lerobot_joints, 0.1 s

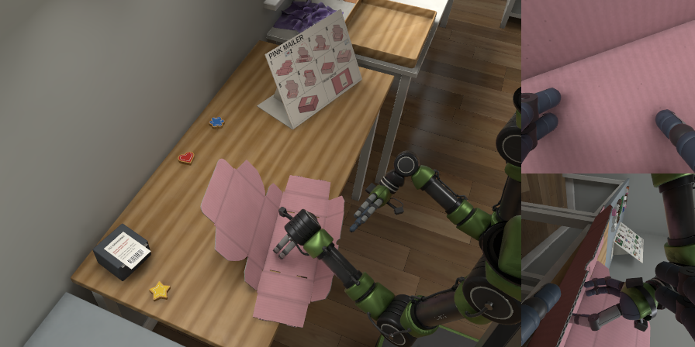R joints 16 -16 126 40 -96 -86, 419 -101 866, 30 94 -17, -17 23 96, 80, tips 0 -50 146, 12 48 147, -12 48 147. L joints -16 16 98 37 -91 94, 593 9 802, 35 -5 -94, -23 -97 -4, 81, tips 0 50 146, 12 -48 147, -12 -50 146. Torso joints 516. Base. Camera 291 892 2156, 27 -61 -75, -91 -41 0
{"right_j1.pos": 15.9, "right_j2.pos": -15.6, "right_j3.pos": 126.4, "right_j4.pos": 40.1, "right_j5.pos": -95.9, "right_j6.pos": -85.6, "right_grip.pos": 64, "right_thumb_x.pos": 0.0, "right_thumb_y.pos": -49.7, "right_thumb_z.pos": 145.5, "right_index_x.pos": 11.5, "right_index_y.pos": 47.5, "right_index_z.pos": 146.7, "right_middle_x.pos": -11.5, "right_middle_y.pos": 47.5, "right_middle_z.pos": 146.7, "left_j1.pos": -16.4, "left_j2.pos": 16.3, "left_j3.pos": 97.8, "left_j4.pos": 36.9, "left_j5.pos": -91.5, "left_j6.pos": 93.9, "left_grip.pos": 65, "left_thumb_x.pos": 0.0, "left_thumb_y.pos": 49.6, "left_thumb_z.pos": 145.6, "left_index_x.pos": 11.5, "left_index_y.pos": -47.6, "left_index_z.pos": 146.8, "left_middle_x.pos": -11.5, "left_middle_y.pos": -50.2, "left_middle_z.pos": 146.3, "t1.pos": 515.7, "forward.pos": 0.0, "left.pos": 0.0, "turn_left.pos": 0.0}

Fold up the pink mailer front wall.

{"right_j1.pos": 16.3, "right_j2.pos": -16.4, "right_j3.pos": 120.5, "right_j4.pos": 48.5, "right_j5.pos": -94.6, "right_j6.pos": -85.3, "right_grip.pos": 64, "right_thumb_x.pos": 0.0, "right_thumb_y.pos": -49.4, "right_thumb_z.pos": 145.5, "right_index_x.pos": 11.5, "right_index_y.pos": 47.9, "right_index_z.pos": 146.7, "right_middle_x.pos": -11.5, "right_middle_y.pos": 47.9, "right_middle_z.pos": 146.7, "left_j1.pos": -15.8, "left_j2.pos": 15.8, "left_j3.pos": 96.9, "left_j4.pos": 39.2, "left_j5.pos": -92.6, "left_j6.pos": 91.1, "left_grip.pos": 52, "left_thumb_x.pos": 0.0, "left_thumb_y.pos": 47.9, "left_thumb_z.pos": 145.9, "left_index_x.pos": 11.5, "left_index_y.pos": -47.7, "left_index_z.pos": 146.7, "left_middle_x.pos": -11.5, "left_middle_y.pos": -31.4, "left_middle_z.pos": 146.3, "t1.pos": 515.1, "forward.pos": 0.0, "left.pos": 0.0, "turn_left.pos": 0.0}
